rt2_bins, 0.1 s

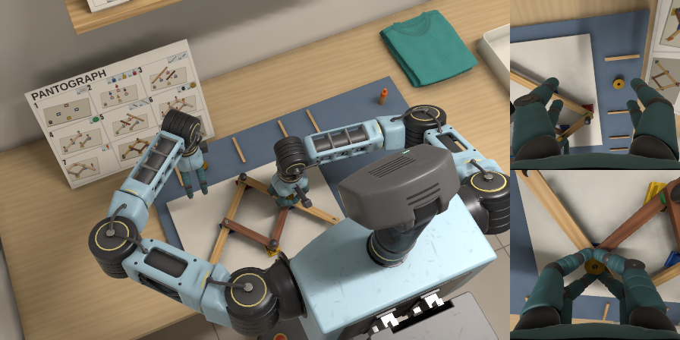R 369 19 899, -1 -1 -100, -12 99 -1, 0, tips 19 -9 130, 19 5 129, -19 9 131, -19 -4 129. L 501 227 958, 1 0 -100, 99 -11 1, 99, tips 19 57 132, 19 -58 132, -19 -58 132, -19 58 132. Base. Camera -139 309 2242, 41 -16 -90, -39 -92 -1

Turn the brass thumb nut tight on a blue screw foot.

0 128 128 128 128 128 128 197 127 125 128 128 131 129 128 132 128 128 125 128 128 128 128 128 128 128 63 128 123 127 128 132 128 128 132 128 128 124 128 128 128 128
